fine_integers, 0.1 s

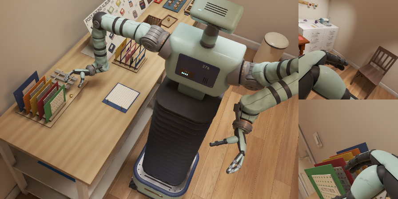R 196 -596 127, 96 13 -25, 19 -95 25, 59, tips 13 3 105, 20 73 106, 5 76 105. L 497 205 498, 68 -58 -44, -61 -78 9, 81, tips 13 10 103, 18 -89 104, 3 -89 105. Base. Camera 1059 99 1322, -62 -18 -76, -41 90 11
19564,-59583,12734,23738,4747,18795,5891,1284,290,10455,1989,7253,10556,539,7628,10529,49665,20538,49806,22549,-7093,13540,8060,1270,1026,10333,1784,-8898,10428,341,-8947,10526,0,0,0

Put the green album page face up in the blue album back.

21765,-60733,12115,24868,2001,19068,3850,1284,1533,10454,1990,6150,10557,539,6420,10530,49692,20546,49792,22543,-7087,13527,8060,1269,1025,10334,1784,-8896,10429,341,-8945,10527,-5,-2,2
